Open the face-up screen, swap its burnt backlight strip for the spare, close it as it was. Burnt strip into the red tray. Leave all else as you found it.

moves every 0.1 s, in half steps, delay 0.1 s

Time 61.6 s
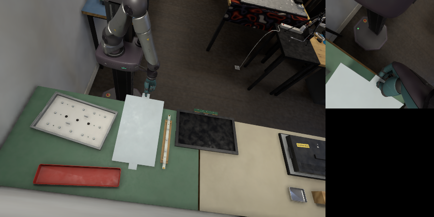C561 R512743399491565425507576565000t514547621i523557624m506557625r490543556l478541551e491604421

R498584511508498499500
R497576510508498499500
R498566507508500499500
R496556508508500499500
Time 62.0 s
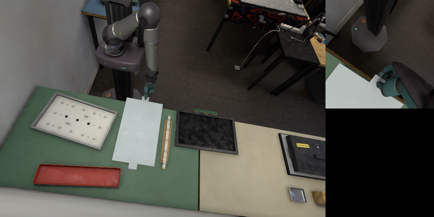C561 R512756401491568427507574567000t514547621i524558625m507557625r490543556l478541551e506614421

R496540506t507540470m498476484
hold
R493512504506498500500
R493506504508498499500
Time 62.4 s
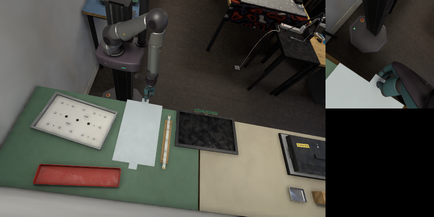C561 R513763401491569428507572569000t514547621i524559625m506557625r490543556l478541551e514620425

hold
hold
R493506504506500500500t507539471i495473486
hold
